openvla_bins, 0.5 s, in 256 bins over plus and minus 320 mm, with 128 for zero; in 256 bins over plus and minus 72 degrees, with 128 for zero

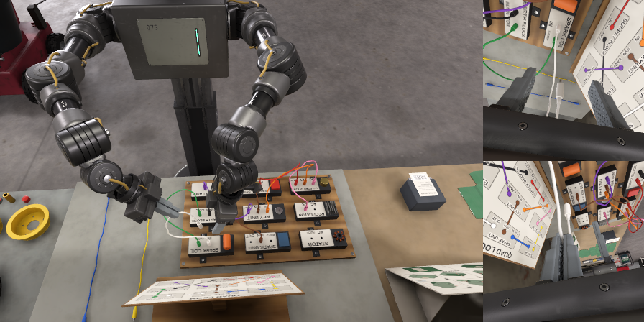R -177 134 759, 61 50 61, 3 -79 62, 3. L -74 160 822, -31 62 72, 15 78 -61, 70. Base. Camera 1032, 0 -62 -79

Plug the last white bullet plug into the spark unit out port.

128 128 128 128 128 128 0 128 128 128 128 128 128 162 128 128 128
